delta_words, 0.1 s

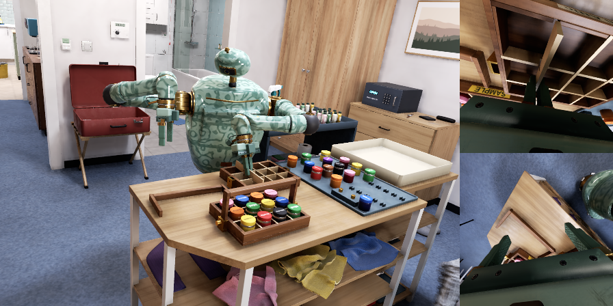R -197 433 1241, 6 98 -19, 7 19 98, 110. L 134 561 1312, 22 91 -35, 84 0 55, 4. Base. Camera 617, 3 35 94, 100 -10 0

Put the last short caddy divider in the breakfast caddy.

R right 0 L left 2 down 3 near 2 tipnear 1 tipright 1 close 4 B500500500
